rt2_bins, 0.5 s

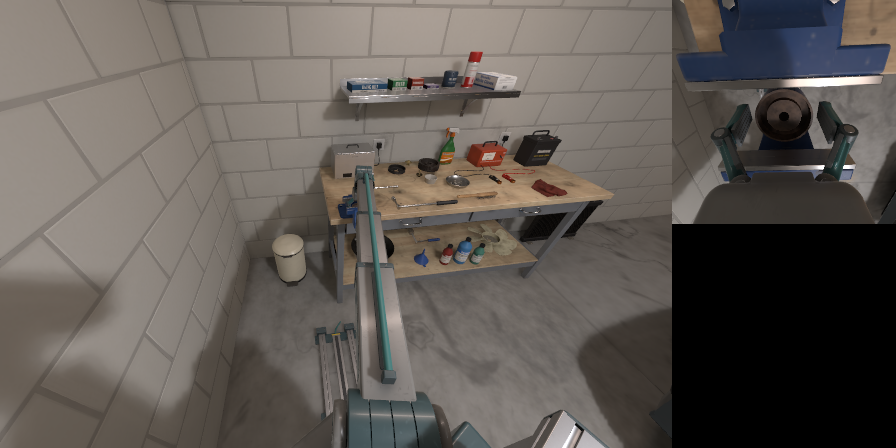R 784 -543 83, 19 -9 -98, -44 -90 0, 83. Base. Camera 25 121 791, 64 -44 -63, -57 -82 0

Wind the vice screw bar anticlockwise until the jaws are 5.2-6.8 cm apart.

0 117 131 179 114 98 129 98 128 128 128
